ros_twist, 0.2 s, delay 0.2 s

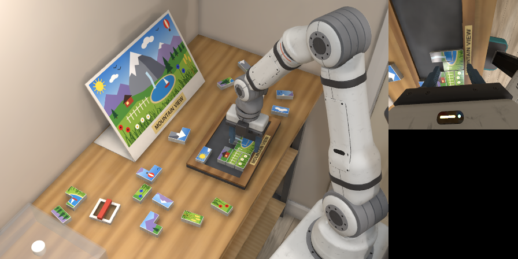R 435 -101 56, 0 0 -100, -97 -24 0, 67. Base. Camera -88 724 1136, 45 -52 -73, -75 -66 0

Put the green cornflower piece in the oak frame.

twist: {linear: {x: 0.041, y: 0.095, z: 0.083}, angular: {x: 0.00, y: 0.00, z: 0.00}}
gripper: {position: 0.039}
cmd_vel: {linear: {x: 0.000, y: 0.000}, angular: {z: 0.00}}
